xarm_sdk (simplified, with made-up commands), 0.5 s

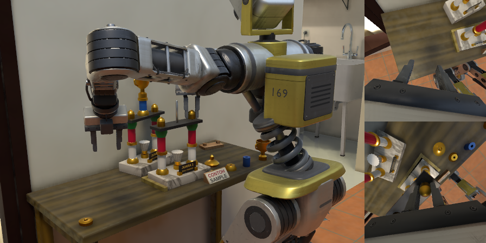R 388 -49 221, 0 0 -100, -62 -79 0, 25. L 318 341 206, 37 -20 -91, -48 -88 0, 54. Base. Camera -617 893 532, 72 -65 -24, -67 -74 -1
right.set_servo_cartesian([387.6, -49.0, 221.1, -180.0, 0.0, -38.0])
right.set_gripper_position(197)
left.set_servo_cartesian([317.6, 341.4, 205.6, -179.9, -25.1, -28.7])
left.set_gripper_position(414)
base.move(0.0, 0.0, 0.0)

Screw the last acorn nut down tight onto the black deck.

right.set_servo_cartesian([388.5, -48.8, 219.0, -180.0, 0.0, -82.8])
right.set_gripper_position(305)
left.set_servo_cartesian([318.0, 341.1, 205.6, -179.9, -25.1, -28.7])
